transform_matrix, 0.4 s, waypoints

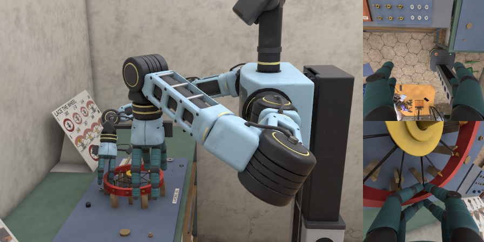R 578 -135 88, 2 47 -88, -31 84 44, 0, tips 19 -7 130, 19 8 131, -19 6 130, -19 -6 130. L 331 340 334, 0 0 -100, 0 -100 0, 112, tips 19 66 131, 19 -66 131, -19 -66 131, -19 66 131. Base. Camera 202 1058 683, 8 -95 -30, -100 -8 -2
right matrix: -0.949 -0.314 0.023 0.578 -0.267 0.842 0.468 -0.135 -0.166 0.438 -0.884 0.088; gripper: 0.000; thumb: 0.019 -0.007 0.130; index: 0.019 0.008 0.131; middle: -0.019 0.006 0.130; ring: -0.019 -0.006 0.130
left matrix: 1.000 0.000 -0.002 0.331 0.000 -1.000 0.001 0.340 -0.002 -0.001 -1.000 0.334; gripper: 0.112; thumb: 0.019 0.066 0.131; index: 0.019 -0.066 0.131; middle: -0.019 -0.066 0.131; ring: -0.019 0.066 0.131
base: 0.000 0.000 0.000

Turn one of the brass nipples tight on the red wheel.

right matrix: -0.815 -0.523 0.252 0.575 -0.531 0.846 0.038 -0.128 -0.233 -0.103 -0.967 0.089; thumb: 0.019 0.008 0.123; index: 0.020 -0.016 0.117; middle: -0.019 -0.016 0.117; ring: -0.019 0.015 0.117
